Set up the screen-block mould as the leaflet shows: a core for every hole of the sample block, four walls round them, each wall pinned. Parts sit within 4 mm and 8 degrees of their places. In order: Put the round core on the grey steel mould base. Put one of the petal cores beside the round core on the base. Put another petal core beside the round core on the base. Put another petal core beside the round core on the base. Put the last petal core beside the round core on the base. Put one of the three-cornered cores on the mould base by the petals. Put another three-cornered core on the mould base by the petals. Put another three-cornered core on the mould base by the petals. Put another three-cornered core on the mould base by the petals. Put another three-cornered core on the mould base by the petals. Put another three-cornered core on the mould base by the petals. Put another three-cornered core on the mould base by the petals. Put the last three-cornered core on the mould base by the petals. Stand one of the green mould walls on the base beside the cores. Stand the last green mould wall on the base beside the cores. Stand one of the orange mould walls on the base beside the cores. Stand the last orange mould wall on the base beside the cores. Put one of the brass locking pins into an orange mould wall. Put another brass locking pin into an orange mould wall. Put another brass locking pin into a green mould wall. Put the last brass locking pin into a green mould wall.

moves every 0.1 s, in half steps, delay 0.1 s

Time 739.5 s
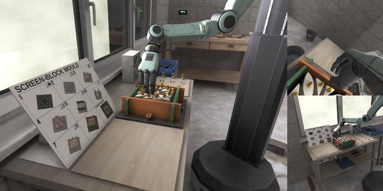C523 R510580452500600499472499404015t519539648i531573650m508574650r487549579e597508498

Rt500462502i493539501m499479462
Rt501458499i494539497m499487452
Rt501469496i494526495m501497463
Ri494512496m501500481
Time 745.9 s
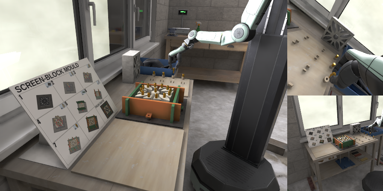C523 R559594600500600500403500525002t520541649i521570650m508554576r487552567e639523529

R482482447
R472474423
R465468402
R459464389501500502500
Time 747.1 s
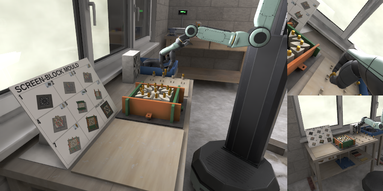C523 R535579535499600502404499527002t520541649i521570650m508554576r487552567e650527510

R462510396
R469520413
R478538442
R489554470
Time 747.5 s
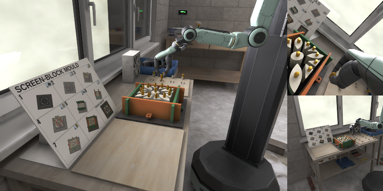C523 R527582514499600502404498527002t520541649i521570650m508554576r487552567e645526509

R497562488
R498560494
R499546498
R502528499
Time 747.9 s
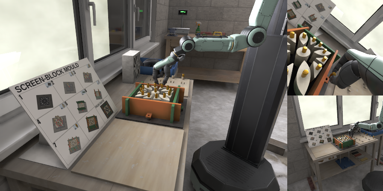C523 R526596511499600501404499526002t520541649i521570650m508554576r487552567e642526508

R500512500
R500504500
hold
hold
R500502500
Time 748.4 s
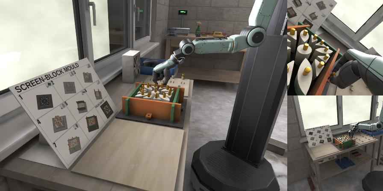C523 R526598511499600501404499526002t520541649i521570650m508554576r487552567e642526508

R501506502499502503500
R501510502
R503512501500500500500
R500508500
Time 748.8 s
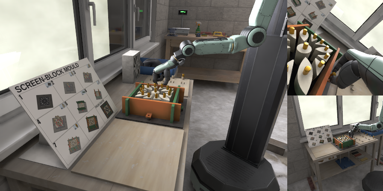C523 R526600511498600500404498527002t520541649i521570650m508554576r487552567e642526508

R500508500
R500508500
R500510500
R500510500
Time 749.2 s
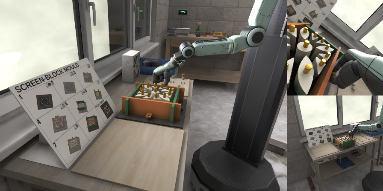C523 R526602511498600500404498527002t520541649i521570650m508554576r487552567e642526508

R500508500
R500508500
R500510500
R500508500
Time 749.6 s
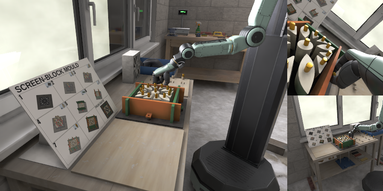C523 R526604511498600500404498527002t520541649i521570650m508554576r487552567e641526508

hold
hold
Rt501509498i502491497
R500502500t500503499i500496499
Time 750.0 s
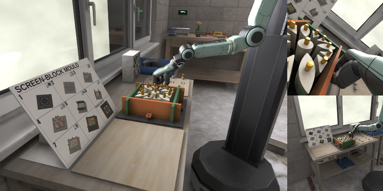C523 R526605511498600500404498527002t520540649i521570650m508554576r487552567e641526508

Rt500500499i500501500
Rt500499500
Ri500501500
R500498500t500499500i500501500
R500486500t500498500i499503500
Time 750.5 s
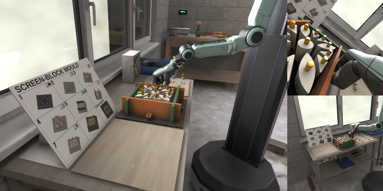C523 R526605511498600500404498527005t519538649i521572650m508554576r487552567e641526508

R500468500t500494500i499507500m500500502r500499503
R500440500t500495500m500500505r500498506
R500416500t500498500m500499505r500499506
R501410508502500499500i500501500m500499508r500499507
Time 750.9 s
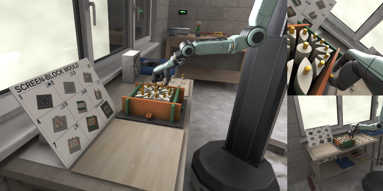C523 R526597511498600500404498527013t519534649i520578650m508554578r487551570e643526508

R503418523503500497500m500500505r500499506
R508432555507500495500m499501504r500498505
R512446590511500495500m499500503
R516460615513500495500m500500503
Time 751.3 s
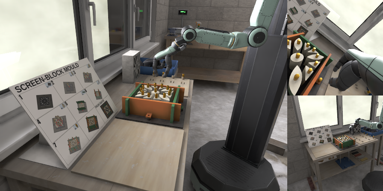C523 R527580517499600503404498527013t519534649i521579651m508553586r487549578e644526509

R518468625513500495500r500500501
R518470625516500496500m500500502
R519470627517500495500
R518470625516500496500
